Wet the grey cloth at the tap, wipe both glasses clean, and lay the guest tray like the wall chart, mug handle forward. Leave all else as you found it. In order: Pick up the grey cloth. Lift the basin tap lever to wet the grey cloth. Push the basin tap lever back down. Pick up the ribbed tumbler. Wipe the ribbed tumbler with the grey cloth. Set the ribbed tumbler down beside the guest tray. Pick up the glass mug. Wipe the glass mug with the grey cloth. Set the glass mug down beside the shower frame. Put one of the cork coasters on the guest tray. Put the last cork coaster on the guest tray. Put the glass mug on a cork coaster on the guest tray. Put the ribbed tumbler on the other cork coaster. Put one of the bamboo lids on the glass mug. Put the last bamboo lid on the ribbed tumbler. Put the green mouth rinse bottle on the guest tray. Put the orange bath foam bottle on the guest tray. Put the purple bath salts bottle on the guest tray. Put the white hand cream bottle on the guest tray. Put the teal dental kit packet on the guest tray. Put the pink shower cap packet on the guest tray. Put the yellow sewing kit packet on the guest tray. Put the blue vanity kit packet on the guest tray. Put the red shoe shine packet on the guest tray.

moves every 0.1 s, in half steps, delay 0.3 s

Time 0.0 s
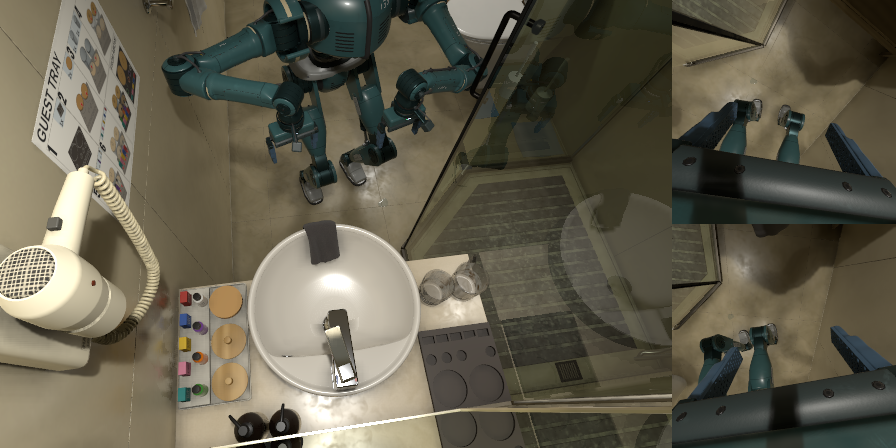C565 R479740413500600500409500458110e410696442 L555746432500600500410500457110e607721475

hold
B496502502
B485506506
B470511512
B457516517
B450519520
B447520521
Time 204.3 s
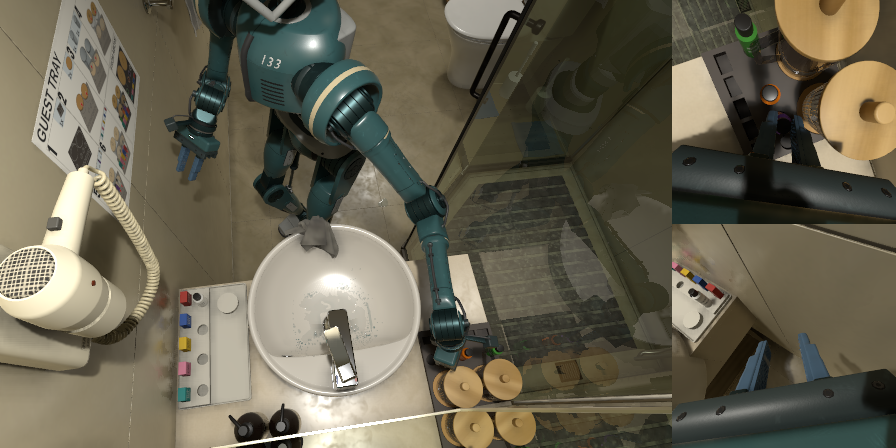C565 R407736392458574448422500562035e415742478 L584760277535592482455500411018e562719362

L500500500500500500510
L500500500500500500508
hold
hold
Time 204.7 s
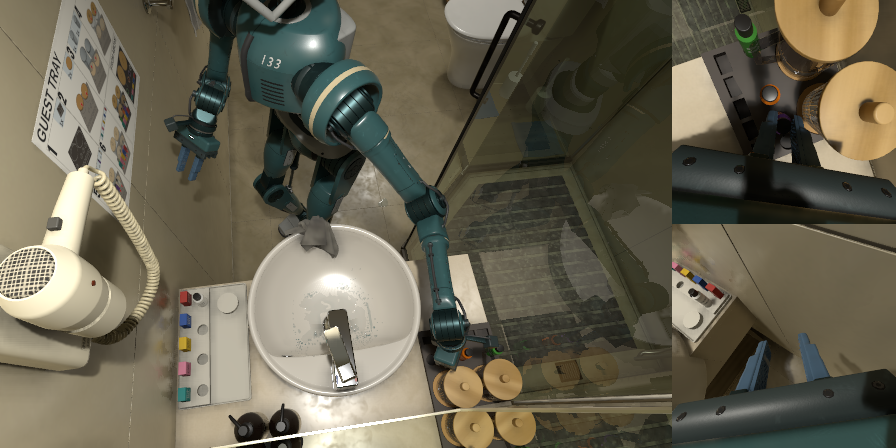C565 R407736392458574448422500562035e415742478 L584759277535592482455500411018e562719362

L497496503500502500500
L489480519500508500500
L471466539500518500500
L443466554500534500500
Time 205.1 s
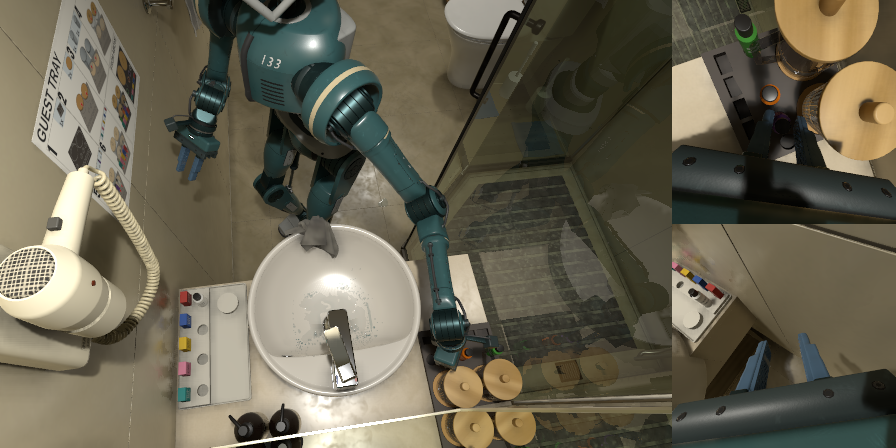C565 R407736392458574448422500562035e415742478 L584759277535592482455500411026e562719362

L419474557500546500500e517512568
L406480550500554500500
L399482542500556500506
L395482538500556500500
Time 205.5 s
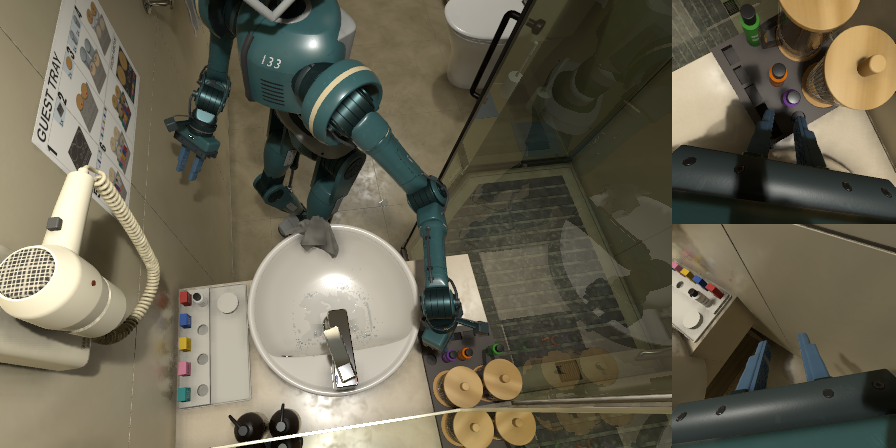C565 R407736392458575448422500562035e415742478 L575753286532592475439499421026e565721370

L393482537500558500500
L392480536502558501500
L390480534502558501500e511488502
L383482534500558500500
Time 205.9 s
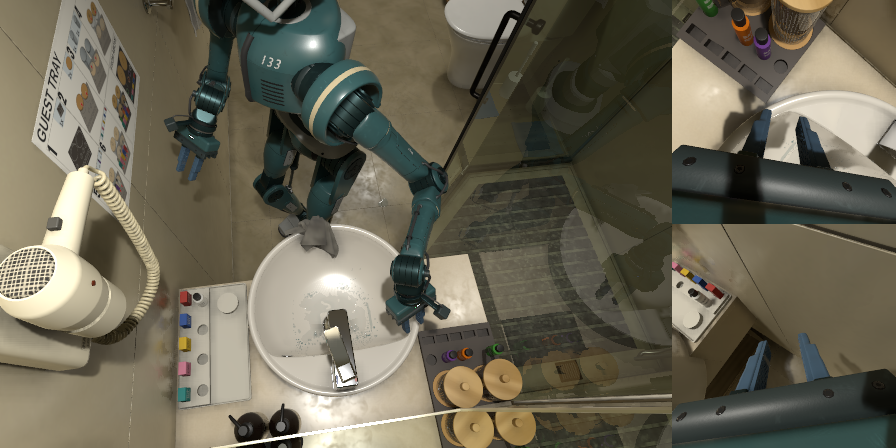C565 R407736392458575448422500562035e415742477 L553749295520591464413500451032e567722381

L375484534500556500500
L368486533502552501500
L365490531502550501500
L363494526500544500500
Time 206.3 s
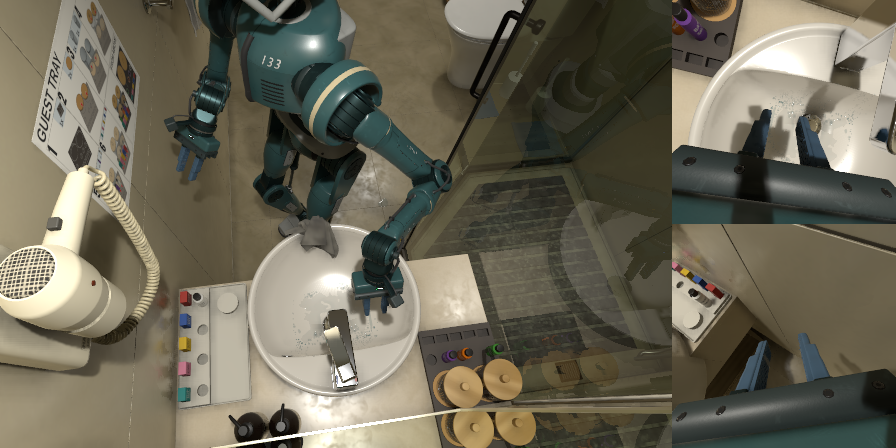C565 R407736392458574448422500562035e415742477 L529745303504591460400500492032e569721382

L361498522500538500500
L361500517502534501500
L362504512502528501500
L363508508502520501500
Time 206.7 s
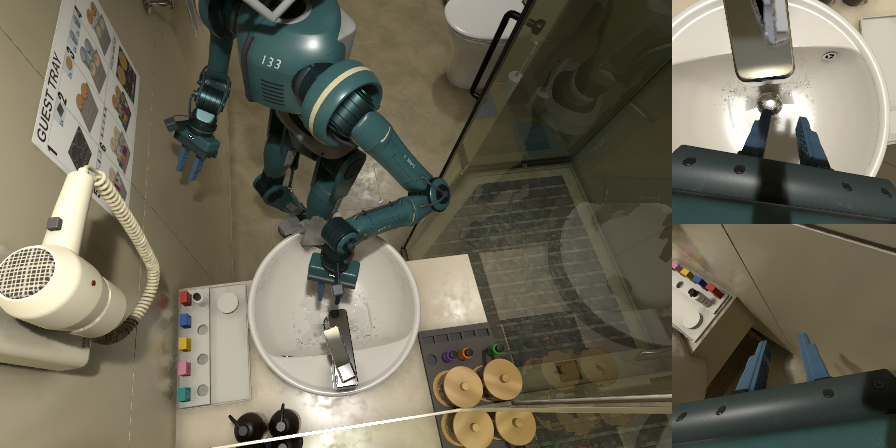C565 R407736392458574448422500562035e415742477 L500743309490592461403501526032e566720370

L363510505502516501500
L363512502500514503500
L363514502500512503500
L363514502500512500500
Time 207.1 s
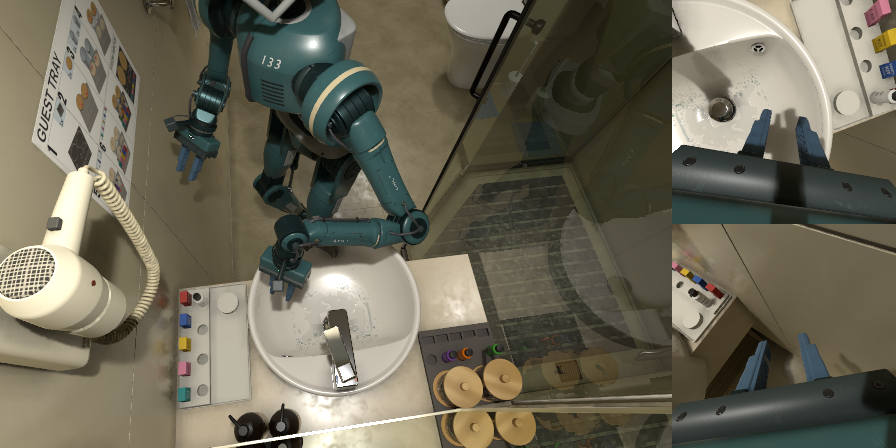C565 R407736392458574448422500562035e415742477 L471745312484592464410501543032e550721349

L363512502500512500500
L365512502499512502500
L375514503499510502500
L411524502499508502500
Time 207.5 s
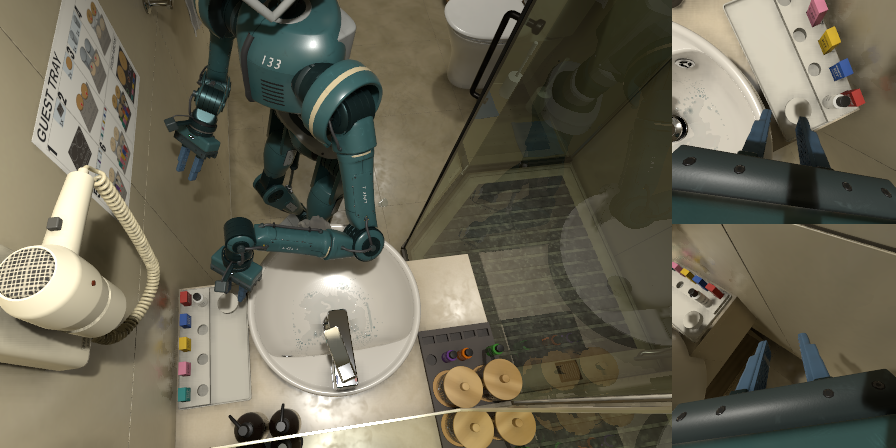C565 R407736392458574448422500562035e415742477 L442748313481592466414501551032e524726341

L446530501
L477522499502502501500
hold
hold
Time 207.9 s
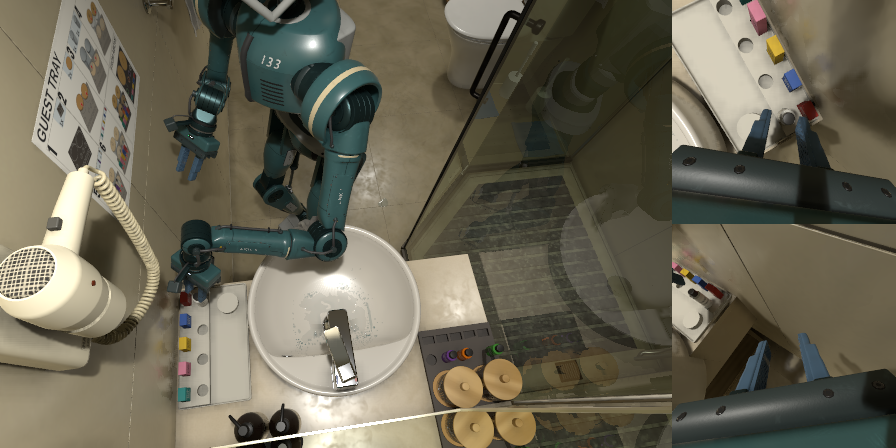C565 R407736392458574448422500562035e415742477 L420753313479592467417501556032e502727342

L500502500
L499514502
L497528500
L497534500
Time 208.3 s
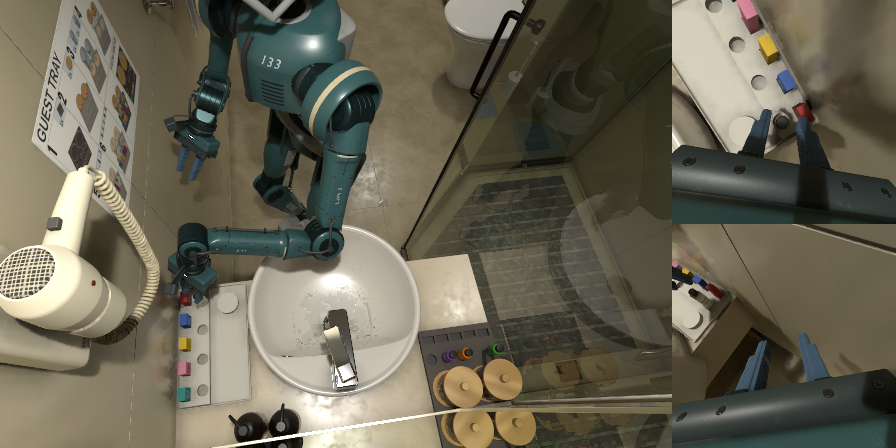C565 R407736392458574448422500562035e415742477 L418754313478592468418500557032e500727342

L499532502
L502522501
L500508500
hold
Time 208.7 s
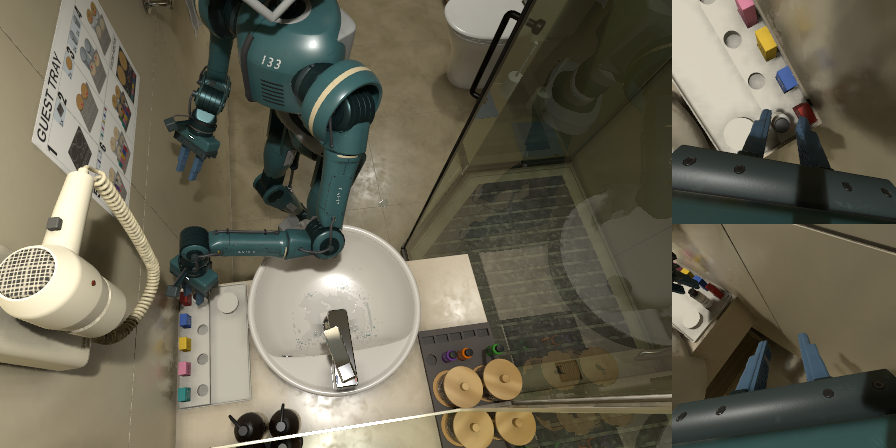C565 R407736392458575448422500562035e415742477 L417760313478592468418500557032e500728344

L500498500500500500494
hold
L500500500500500500494
hold
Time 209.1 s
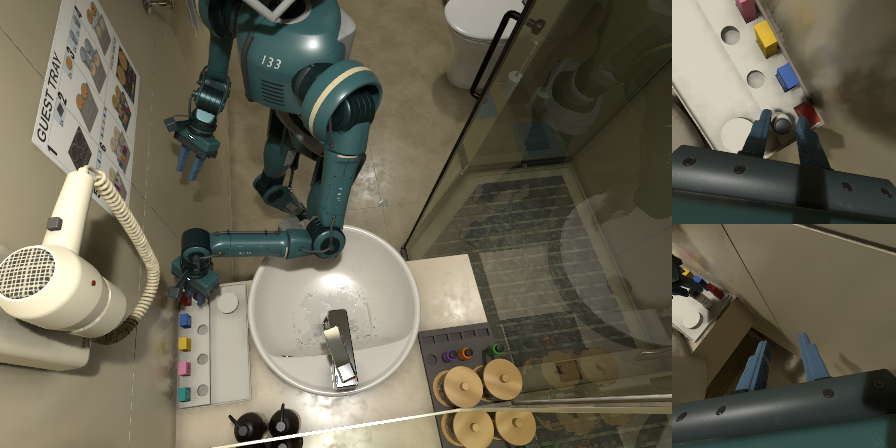C565 R407736392458574448422500562035e415742477 L417762313478592468418500557030e501729344

L500500500500500500494
hold
L500494500
L500470500
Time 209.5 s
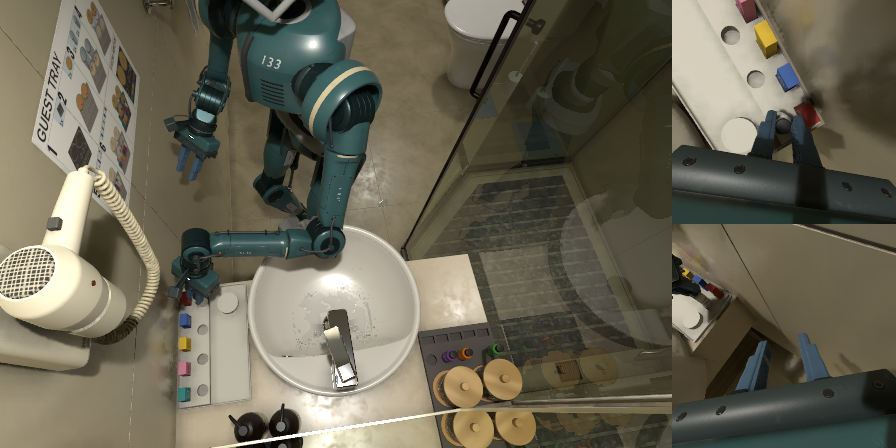C565 R407736392458574448422500562035e415742477 L417762313478592468418500557019e501729344

L500448500500500500494
L500460500
hold
hold
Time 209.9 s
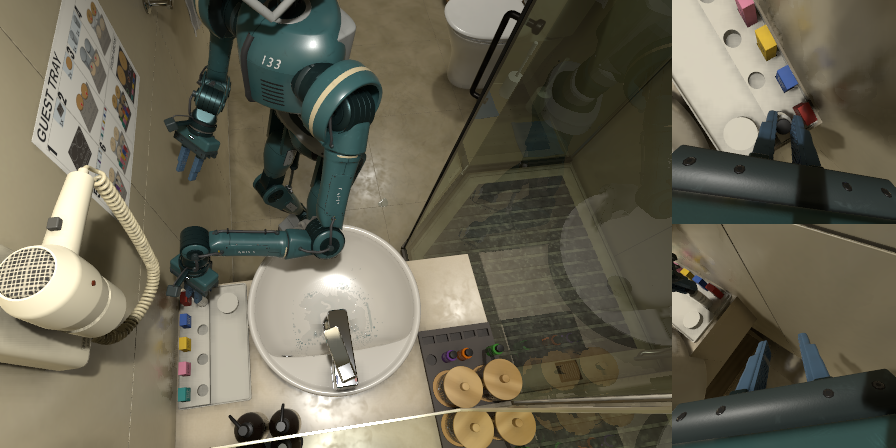C565 R407736392458574448422500562035e415742477 L417758313478592468418500557018e500728344

hold
L511462494500502500500
L526428488500504500500
L560420492500510500500
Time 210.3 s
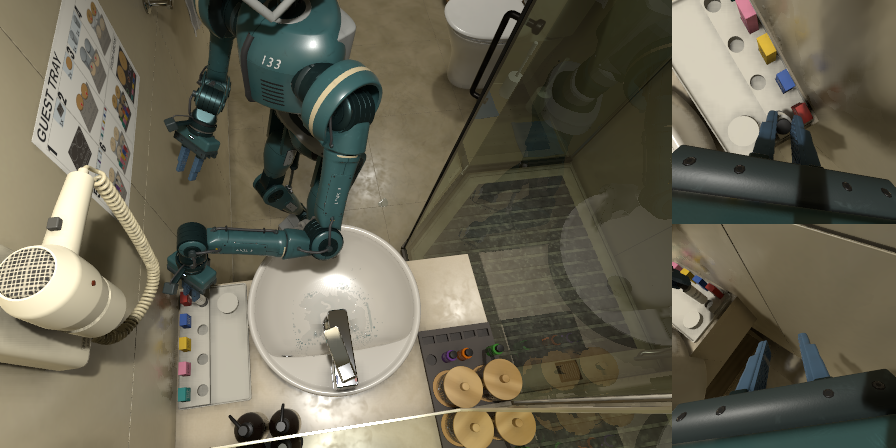C565 R407736392458574448422500562035e415742477 L417754313478592468418500557018e499727343

L595436498501514498500
L621458504501518498500
L631478508501518498500e643468482
L635488512501518496500e658450489
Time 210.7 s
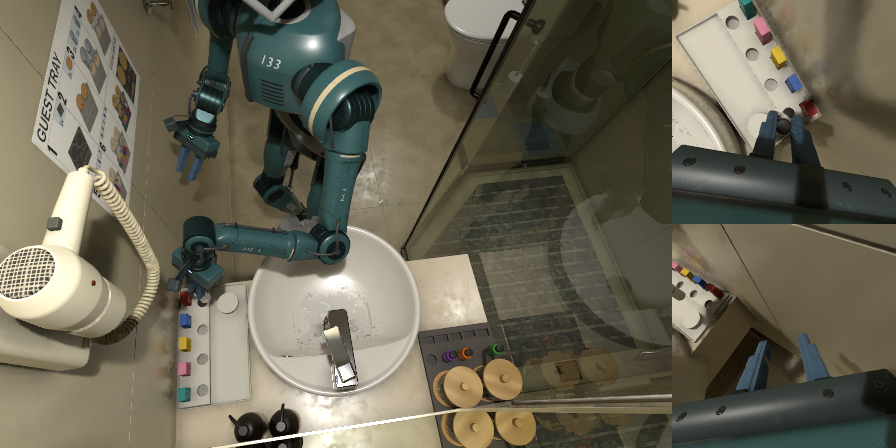C565 R407736392458575448422500562035e415742477 L426741312476592469421500561018e503724339

L634488513503518497500
L621490513503516497500
L608490510503512497500e614462543
L607492505501508498500e594488566
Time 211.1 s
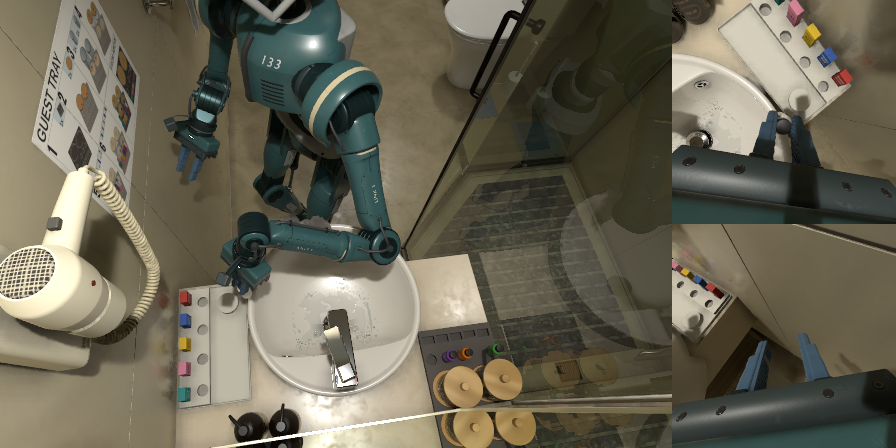C565 R407736392458574448422500562035e415742478 L454735314473593473430500571018e531718336

L616494501e577510588
L626494496500496497500e562524602
L631494487501484496500
L636498478503472497500e546504593
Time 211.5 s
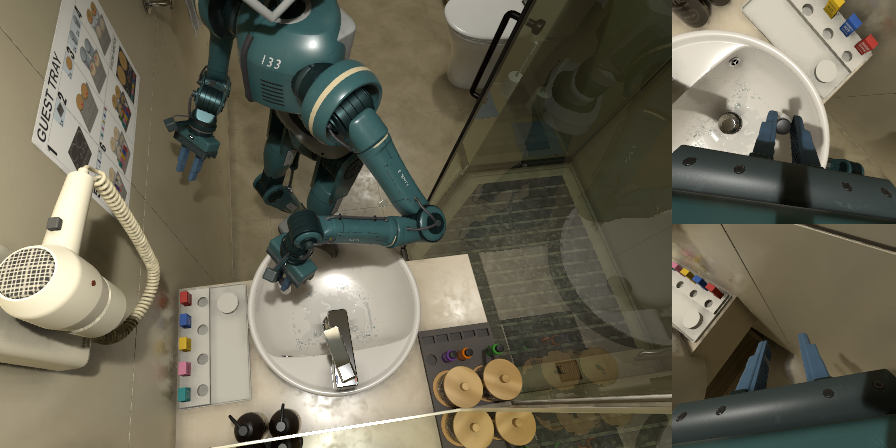C565 R407737392458575448422500562035e415742478 L478732316472593477436500577018e557711345

L637500468501460498500e541494584
L629500461498452499500e524498564
L616502455498446499500
L603504455500442497500
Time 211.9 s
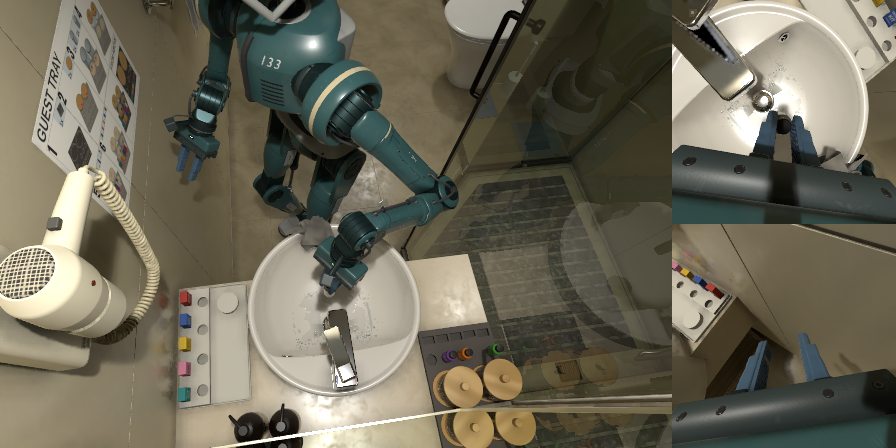C565 R407736392458574448422500562035e415742477 L506731312476593474426500567018e569715367

L590506454500440497500
L581506456498440499500
L578504456497440500500
L576504458499442502500
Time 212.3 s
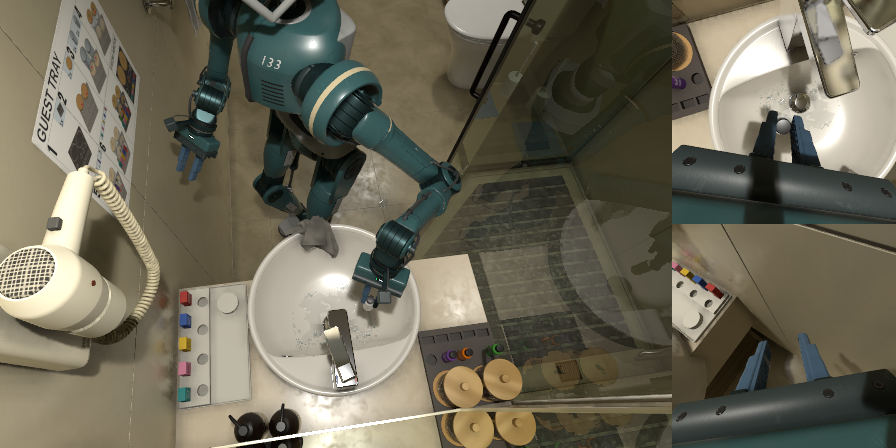C565 R407736392458575448422500562035e415743477 L529731303489593466406501534018e572715376

L574506458500442500500
L572506460498442499500
L570508460498444499500
L568510461498444499500
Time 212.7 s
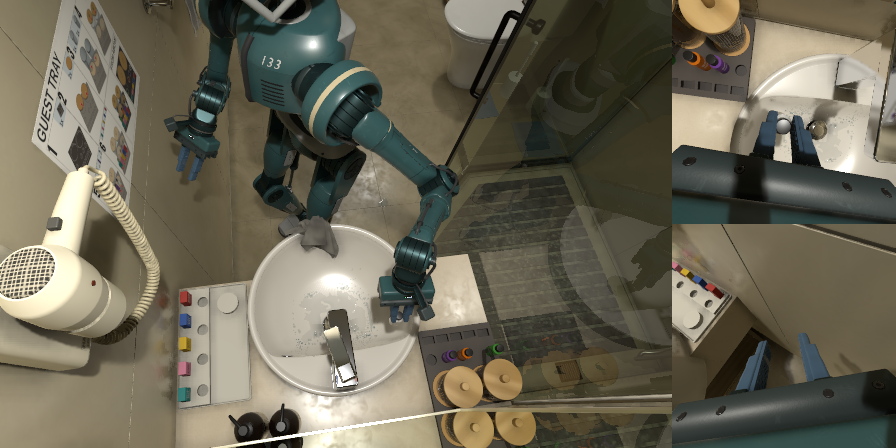C565 R407736392458574448422500562035e415743477 L546731293504593463400500491018e571716375

L563520465498442499500
L556530466498442499500e490496472
L546544471498444499500e488498474
L538554475498444499500
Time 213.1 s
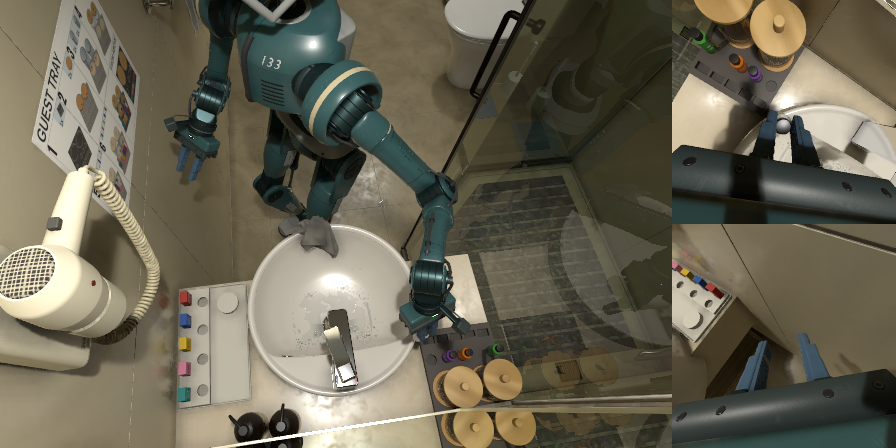C565 R407736392458574448422500562035e415743477 L561733285519593467413500450018e569716369

L530564478497446500500
L523566480497452500500
L516560488500466500500
L508546494500480500500
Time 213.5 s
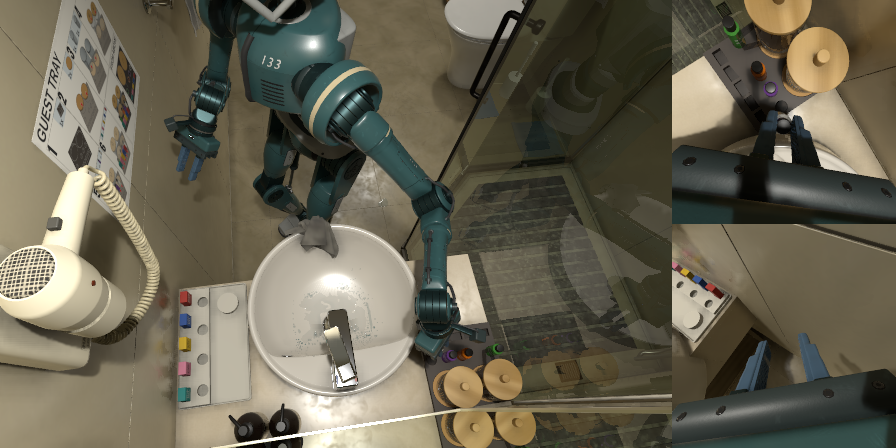C565 R407736392458574448422500562035e415742477 L570744279532592477442500419018e566716362

L501526498
hold
L500500500
L500500500500500500500
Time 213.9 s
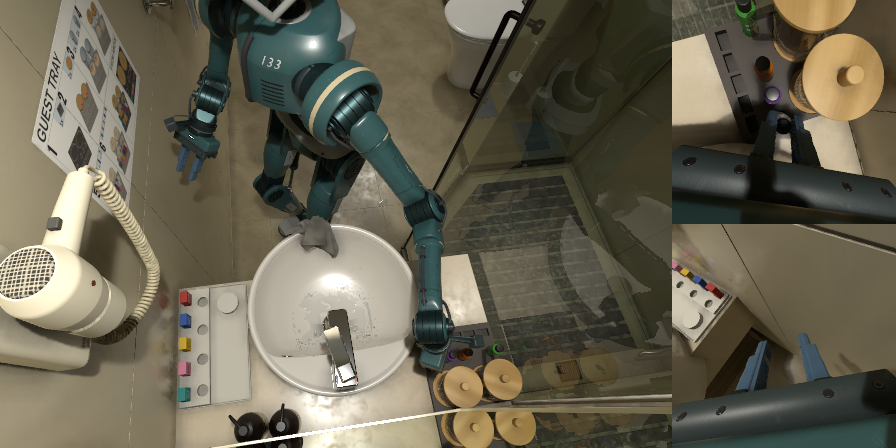C565 R407736392458575448422500562035e415742477 L574755276536592484462499408018e561718358

hold
L497504500
L496506499501500498500
L498508499
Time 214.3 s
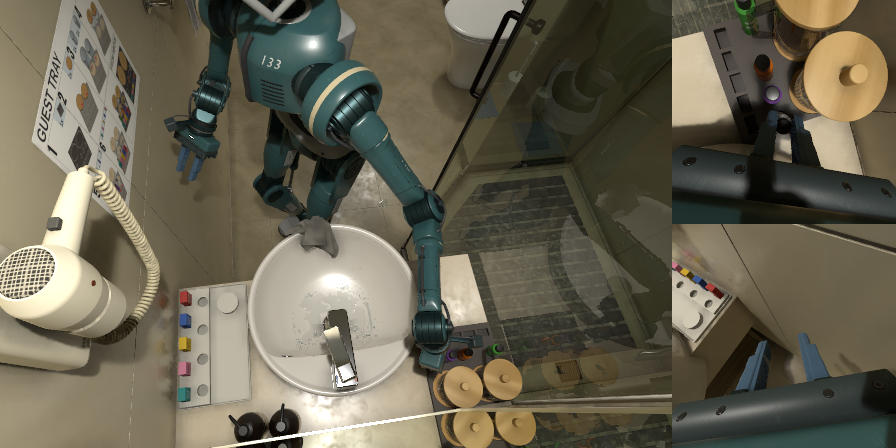C565 R407736392458574448422500562035e415742477 L573755276536592484461499408018e561719359

L503506497
hold
L503504500
L503504500
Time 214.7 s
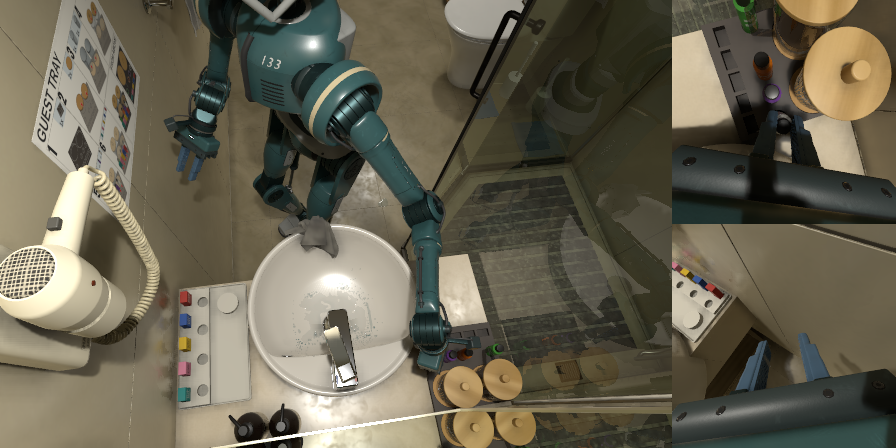C565 R407736392458574448422500562035e415742477 L573757276537592485462500408018e561719358

L503506500
L500508500
L497510500
hold
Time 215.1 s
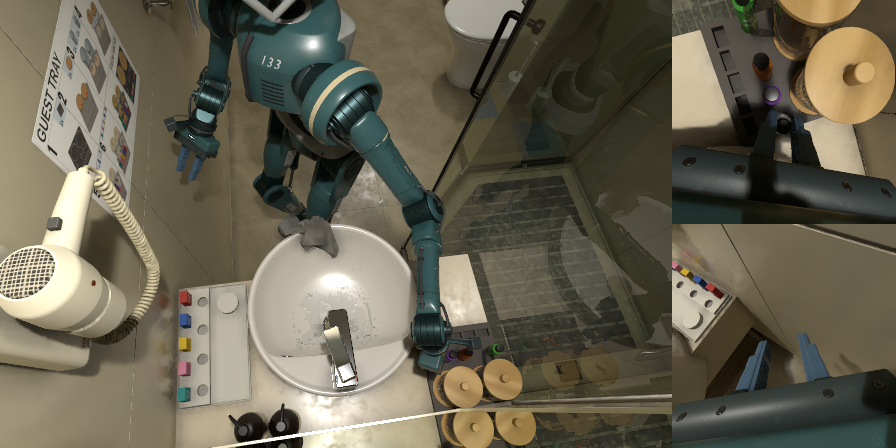C565 R407736392458574448422500562035e415742477 L574758276536592485462500408018e561719358

L500502500
L500500500
hold
L500500500500500500510
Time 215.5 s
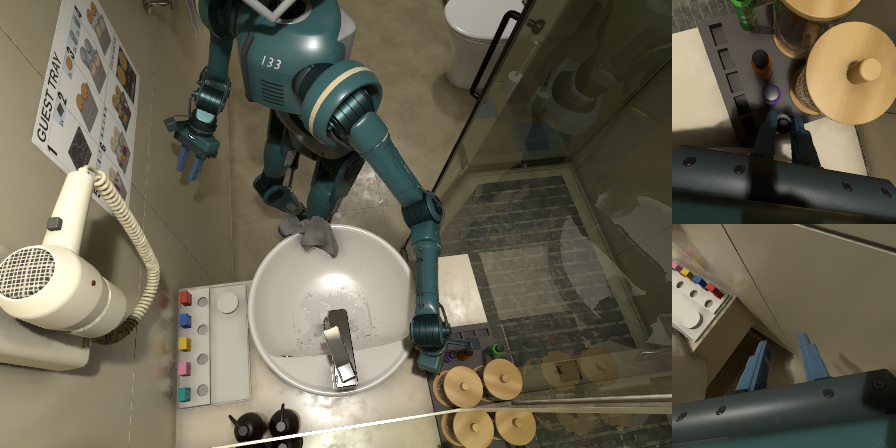C565 R407736392458574448422500562035e415742477 L574759276537592485461500408018e560720358

L500500500500500500508
hold
hold
L496492505500502500500
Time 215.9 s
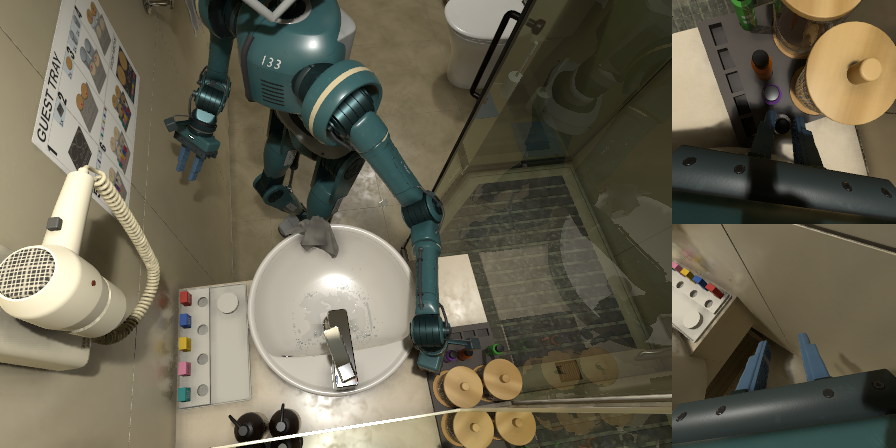C565 R407736392458574448422500562035e415742477 L574759276536592484461500408026e560720358

L487466515500508500500
L471442533500518500500e520496528
L446438556500532500500e526502549
L424450569500546500500e523508559
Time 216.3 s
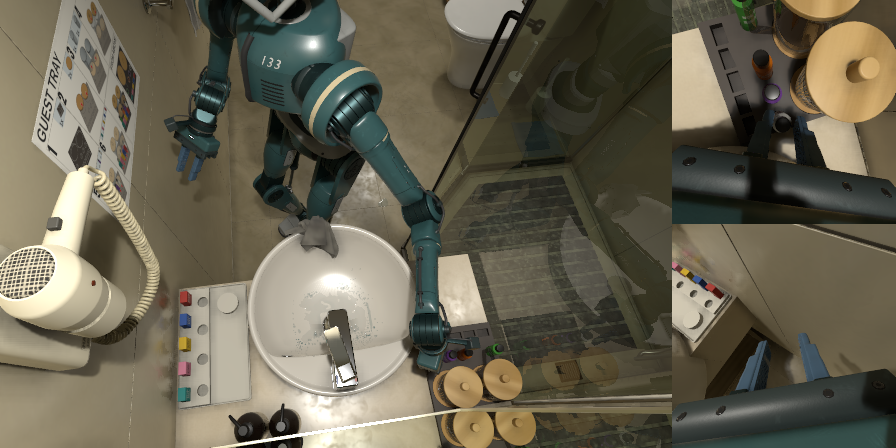C565 R407736392458575448422500562035e415742477 L573758276536592484460500408026e560720359

L412468567500554500500e517510560
L408484560501558498517e513506552
L405494558501558498500e512504545
L406496556502558501500e511502539
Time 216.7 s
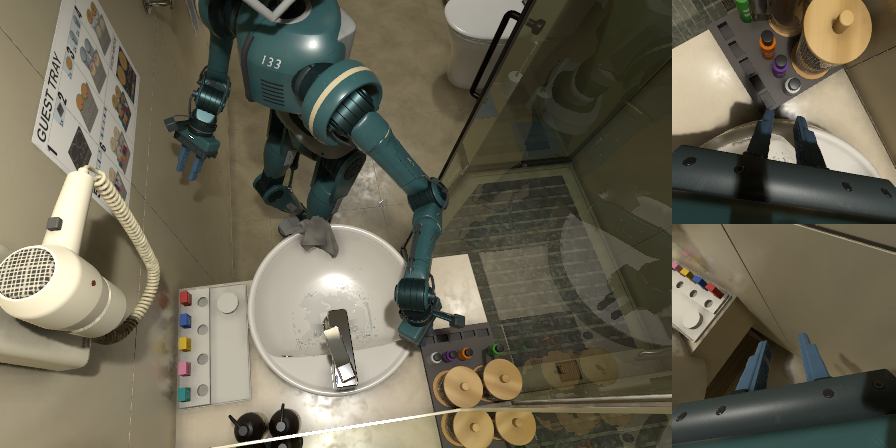C565 R407736392458574448422500562035e415742477 L560746288531592474437499422026e565720368

L405496555502560501500e511498533
L403498551502560501500e510494522
L398498544502558501500
L389500536500558500500
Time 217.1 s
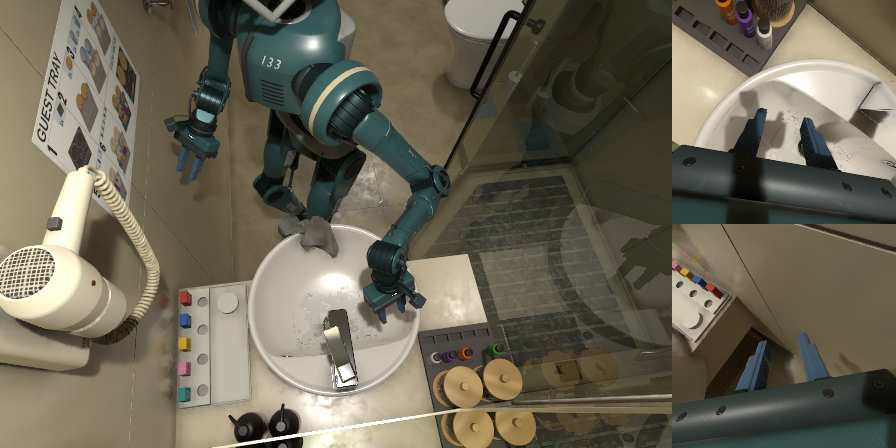C565 R407736392458575448422500562035e415742477 L540744301518592464410500456043e568721378

L380500522499558502500
L370500506500558503500
L364502485500554503500
L363504465499548502500
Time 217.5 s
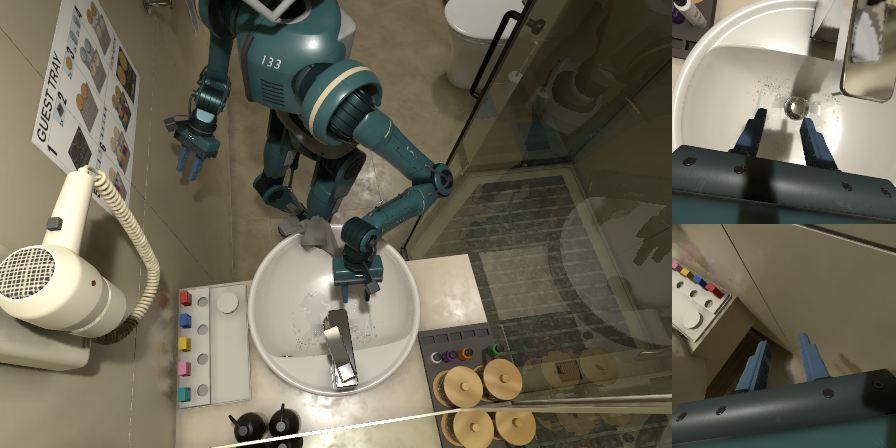C565 R407736392458574448422500562035e415742477 L517744310501592460400501498043e569720379

L369504447499540502500
L375504433499534502500
L380506422497528503500
L384506417497524503500
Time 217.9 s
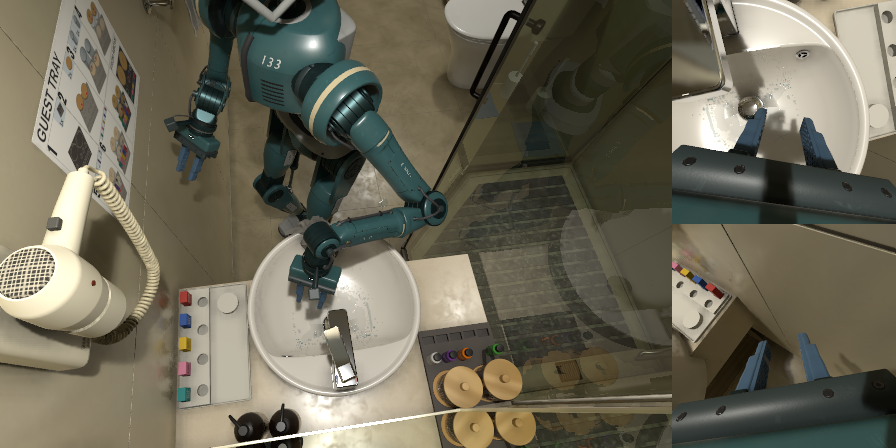C565 R407736392458574448422500562035e415742477 L488745306486592462406501535043e562718360

L385504416499522504500
L386504414499522504500
L386506414497522503500
L386506414496522502500
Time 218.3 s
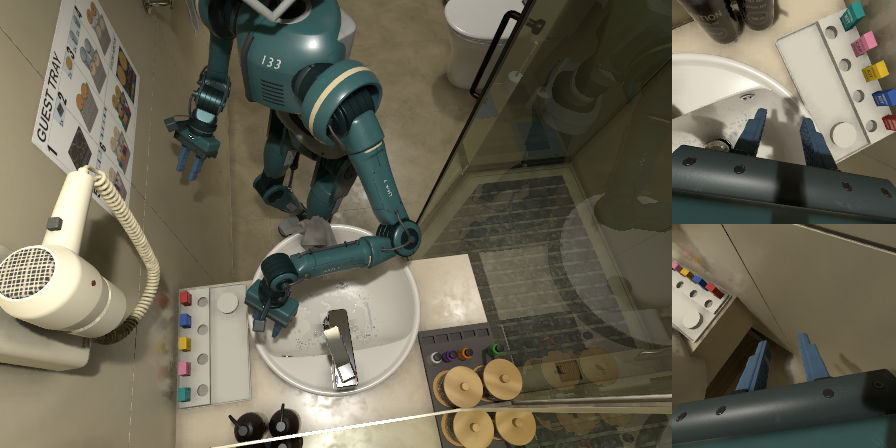C565 R407736392458574448422500562035e415742477 L463747290479591465415500553043e544716340

L385508416496522502500
L391512421497520503500
L406520437497518503500
L423530451496516502500
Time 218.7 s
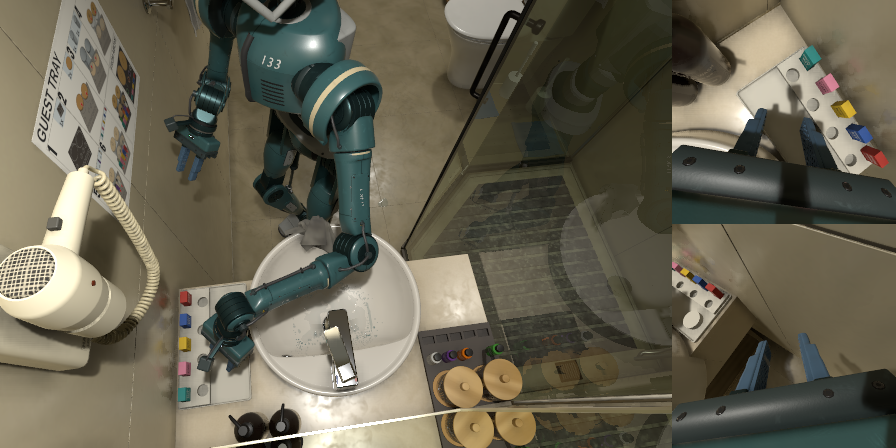C565 R407736392458574448422500562035e415742477 L439748272472591468425500566043e518716331

L437538463497514500500
L456550478499510502500
L475548489499506502500
L493530496
